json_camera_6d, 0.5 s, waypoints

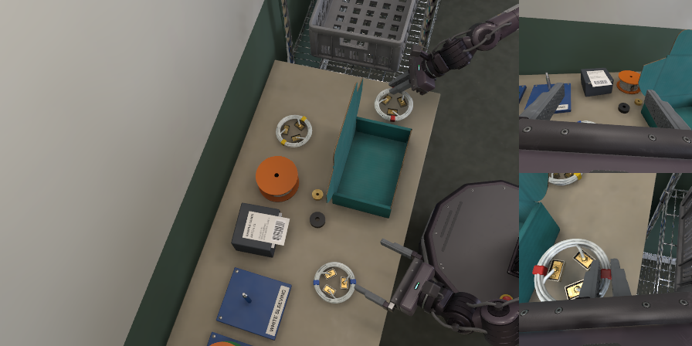R 394 -251 1563, -61 31 73, 2 -92 40, 14. L 256 209 1200, -79 -38 48, 54 -80 25, 110. Base. Camera 1441, -14 -40 -91
{"right": {"position": [0.394, -0.251, 1.563], "rotation": [-0.795, -0.251, -0.552, 0.015, -0.918, 0.396], "gripper": 0.014}, "left": {"position": [0.256, 0.209, 1.200], "rotation": [-0.291, -0.463, -0.837, 0.542, -0.801, 0.254], "gripper": 0.110}, "base": [0.000, 0.000, 0.000]}

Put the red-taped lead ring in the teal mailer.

{"right": {"position": [0.386, -0.262, 1.523], "rotation": [-0.807, -0.248, -0.535, 0.013, -0.915, 0.404], "gripper": 0.004}, "left": {"position": [0.255, 0.209, 1.201], "rotation": [-0.290, -0.463, -0.837, 0.542, -0.801, 0.255], "gripper": 0.110}, "base": [0.000, 0.000, 0.000]}
